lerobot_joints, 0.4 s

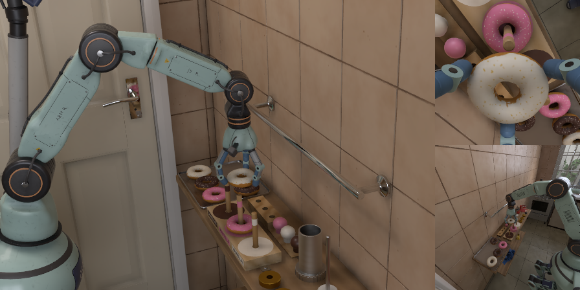R joints 3 20 88 1 61 -129, 506 -22 168, 0 1 -100, -58 81 1, 79, tips 0 -47 146, 41 24 147, -41 24 147. Torso joints 189. Base. Camera 233 -1442 903, 14 90 -40, 98 -18 -7
{"j1.pos": 2.7, "j2.pos": 20.4, "j3.pos": 88.2, "j4.pos": 0.9, "j5.pos": 61.0, "j6.pos": -128.7, "grip.pos": 56, "thumb_x.pos": 0.0, "thumb_y.pos": -47.1, "thumb_z.pos": 146.2, "index_x.pos": 41.4, "index_y.pos": 24.0, "index_z.pos": 146.7, "middle_x.pos": -41.2, "middle_y.pos": 24.1, "middle_z.pos": 146.6, "t1.pos": 188.9, "forward.pos": 0.0, "left.pos": 0.0, "turn_left.pos": 0.0}

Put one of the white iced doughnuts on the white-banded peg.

{"j1.pos": 13.1, "j2.pos": 22.1, "j3.pos": 84.0, "j4.pos": 2.6, "j5.pos": 64.1, "j6.pos": -136.3, "grip.pos": 45, "thumb_x.pos": 0.0, "thumb_y.pos": -44.2, "thumb_z.pos": 145.9, "index_x.pos": 37.1, "index_y.pos": 21.4, "index_z.pos": 145.7, "middle_x.pos": -36.9, "middle_y.pos": 21.3, "middle_z.pos": 145.6, "t1.pos": 188.9, "forward.pos": 0.0, "left.pos": -0.2, "turn_left.pos": 0.0}
